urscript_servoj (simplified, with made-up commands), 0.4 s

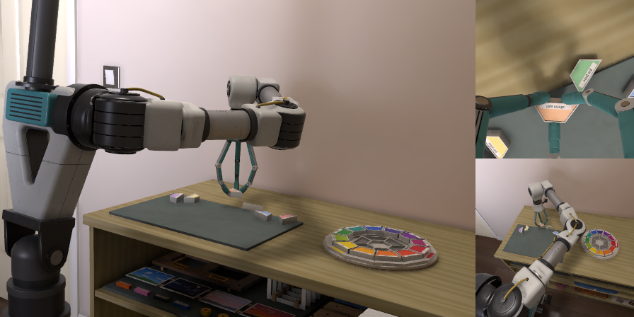R joints 93 27 -78 73 -97 99 8, 643 -75 61, 0 0 -100, -80 -60 0, 27, tips 0 -14 199, 12 10 199, -27 15 200. Torso joints 257. Base. Camera -776 -1072 494, 80 56 -19, 58 -81 4
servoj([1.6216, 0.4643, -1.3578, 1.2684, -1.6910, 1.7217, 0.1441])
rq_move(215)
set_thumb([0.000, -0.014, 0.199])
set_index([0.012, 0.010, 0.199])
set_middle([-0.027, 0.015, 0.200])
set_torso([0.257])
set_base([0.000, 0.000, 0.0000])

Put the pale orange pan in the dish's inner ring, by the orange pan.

servoj([1.6299, 0.4727, -1.3536, 1.2730, -1.6835, 1.7338, 0.1495])
rq_move(236)
set_thumb([0.000, -0.013, 0.199])
set_index([0.008, 0.010, 0.198])
set_middle([-0.022, 0.013, 0.198])
